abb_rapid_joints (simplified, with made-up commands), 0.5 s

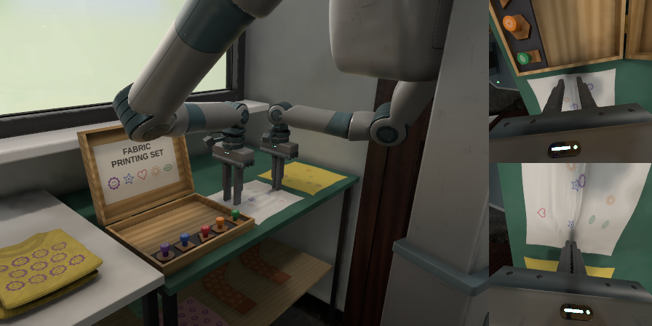R joints 27 11 -36 77 23 -93 105, 583 -135 13, 0 -1 -100, 96 28 0, 2. L joints 43 22 -77 90 47 -83 -8, 520 78 38, 0 0 -100, 96 28 0, 31. Torso joints 856. Base. Camera -350 562 502, 81 -49 -33, -51 -86 3
T_ROB_R: MoveAbsJ [26.9,10.6,-36.3,76.6,23.3,-93.2,105.4], v10, fine, tool0;
T_ROB_R: g_MoveTo 2.4;
T_ROB_L: MoveAbsJ [43.4,21.8,-77.1,89.6,47.0,-83.3,-8.2], v10, fine, tool0;
T_ROB_L: g_MoveTo 31.3;
Set_torso [855.7];
Set_base [0.0,0.0,0.0];

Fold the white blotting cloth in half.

T_ROB_R: MoveAbsJ [26.9,10.6,-36.3,76.2,23.2,-92.7,105.4], v10, fine, tool0;
T_ROB_R: g_MoveTo 5.4;
T_ROB_L: MoveAbsJ [42.0,20.7,-77.5,85.5,46.0,-80.5,-9.7], v60, fine, tool0;
T_ROB_L: g_MoveTo 40.0;
Set_base [-0.1,0.0,0.0];
